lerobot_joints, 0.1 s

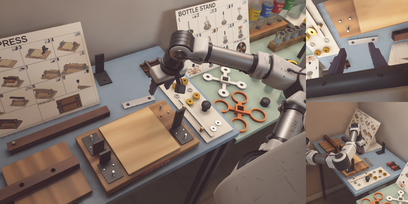R joints 69 102 -76 120 -84 87 -129, 694 -47 954, 24 1 -97, -3 100 0, 50. Torso joints 562. Base. Camera 145 398 1666, 53 -41 -74, -50 -86 12
{"j1.pos": 68.8, "j2.pos": 101.7, "j3.pos": -76.4, "j4.pos": 119.5, "j5.pos": -83.8, "j6.pos": 86.9, "j7.pos": -129.0, "grip.pos": 46, "t1.pos": 562.2, "forward.pos": 0.0, "left.pos": 0.0, "turn_left.pos": 0.0}

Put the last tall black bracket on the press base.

{"j1.pos": 59.8, "j2.pos": 102.2, "j3.pos": -80.2, "j4.pos": 109.1, "j5.pos": -86.4, "j6.pos": 85.8, "j7.pos": -130.1, "grip.pos": 46, "t1.pos": 562.2, "forward.pos": -0.1, "left.pos": 0.0, "turn_left.pos": 0.0}
